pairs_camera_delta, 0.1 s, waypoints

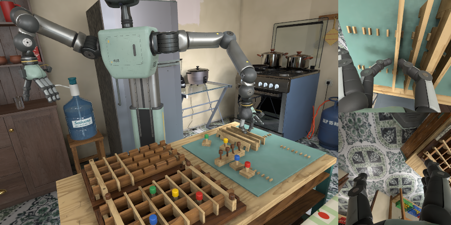R -576 -65 914, 6 95 32, 97 2 -24, 126, tips 0 -75 145, 23 74 147, 0 74 147, -23 74 147. L 439 100 1150, 16 91 37, -84 32 -43, 12, tips 0 16 144, 23 -100 132, 0 -14 146, -23 -100 132. Base. Camera 542, -6 -95 -32

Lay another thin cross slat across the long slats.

R: position x=+0 y=+0 z=+0 rotation rx=-0.1 ry=+0.0 rz=+0.0 index index_x=+0 index_y=+0 index_z=+0 middle middle_x=+0 middle_y=+0 middle_z=+0 ring ring_x=+0 ring_y=+0 ring_z=+0 | L: position x=-1 y=+1 z=+0 rotation rx=-0.5 ry=+0.3 rz=+0.5 grip=+3 thumb thumb_x=+0 thumb_y=+1 thumb_z=+1 index index_x=+0 index_y=-4 index_z=-3 middle middle_x=+0 middle_y=-2 middle_z=+0 ring ring_x=+0 ring_y=-4 ring_z=-4 | base forward=+0 left=+0 turn_left=+0.0
